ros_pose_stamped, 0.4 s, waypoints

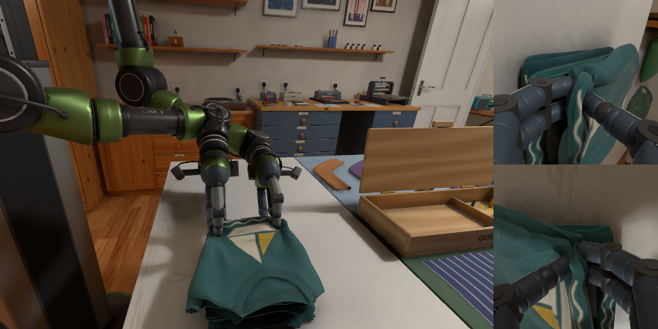R 418 3 65, 18 -37 -91, -39 82 -41, 1, tips 0 -9 142, 12 9 144, -12 10 145. L 524 54 65, 32 -67 -67, 29 -60 74, 1, tips 0 9 142, 12 -9 145, -12 -9 145. Base. Camera 569 -366 362, -23 90 -37, 96 26 3
right_pose: {position: {x: 0.4184, y: 0.0030, z: 0.0653}, orientation: {x: -0.216, y: 0.954, z: -0.203, w: 0.046}}
right_gripper: {position: 0.0012}
right_thumb: {thumb_x: 0.0000, thumb_y: -0.0087, thumb_z: 0.1422}
right_index: {index_x: 0.0115, index_y: 0.0094, index_z: 0.1443}
right_middle: {middle_x: -0.0115, middle_y: 0.0098, middle_z: 0.1448}
left_pose: {position: {x: 0.5235, y: 0.0544, z: 0.0649}, orientation: {x: 0.891, y: 0.203, z: 0.090, w: 0.396}}
left_gripper: {position: 0.0015}
left_thumb: {thumb_x: 0.0000, thumb_y: 0.0094, thumb_z: 0.1423}
left_index: {index_x: 0.0115, index_y: -0.0092, index_z: 0.1446}
left_middle: {middle_x: -0.0115, middle_y: -0.0091, middle_z: 0.1446}
base: {forward: 0.0000, left: 0.0000, turn_left: 0.000}

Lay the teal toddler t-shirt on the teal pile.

right_pose: {position: {x: 0.4182, y: 0.0047, z: 0.0644}, orientation: {x: -0.215, y: 0.954, z: -0.203, w: 0.046}}
right_gripper: {position: 0.0000}
right_thumb: {thumb_x: 0.0000, thumb_y: 0.0096, thumb_z: 0.1321}
right_index: {index_x: 0.0115, index_y: -0.0048, index_z: 0.1379}
right_middle: {middle_x: -0.0115, middle_y: -0.0052, middle_z: 0.1377}
left_pose: {position: {x: 0.5228, y: 0.0572, z: 0.0638}, orientation: {x: 0.892, y: 0.203, z: 0.089, w: 0.395}}
left_gripper: {position: 0.0000}
left_thumb: {thumb_x: 0.0000, thumb_y: -0.0081, thumb_z: 0.1326}
left_index: {index_x: 0.0115, index_y: 0.0050, index_z: 0.1378}
left_middle: {middle_x: -0.0115, middle_y: 0.0055, middle_z: 0.1379}
base: {forward: 0.0000, left: 0.0001, turn_left: 0.000}
